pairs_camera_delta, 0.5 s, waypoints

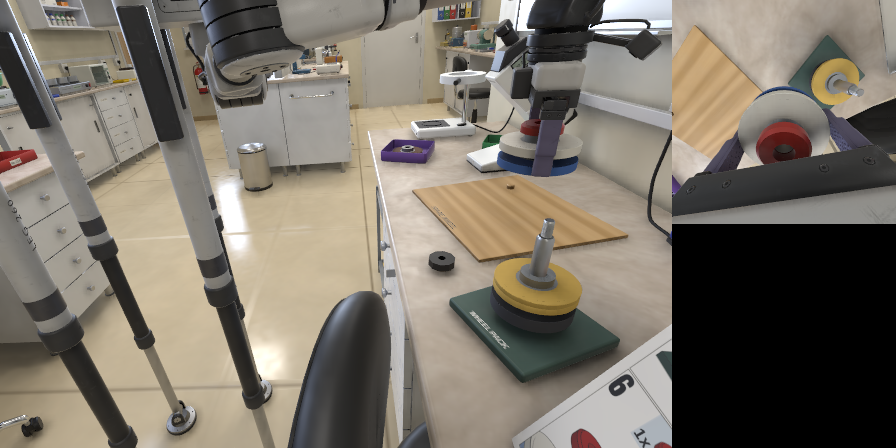R 283 -98 496, 8 88 47, -34 47 -81, 99. Base. Camera 1140, -8 -88 -47

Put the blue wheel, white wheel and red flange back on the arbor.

position x=-30 y=+60 z=-88 rotation rx=-0.2 ry=+0.1 rz=+0.0 grip=-10
